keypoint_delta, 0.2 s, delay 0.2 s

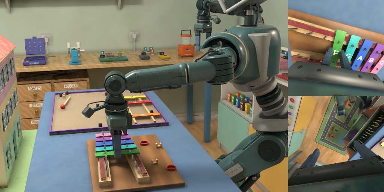R 297 277 1951, 0 100 0, -55 0 -84, 110. L -88 457 1056, -1 100 -1, -19 0 98, 25. Base. Camera 505, 0 26 96, 100 2 0

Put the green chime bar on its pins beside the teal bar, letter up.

L500500501497501513503499483 B500500500
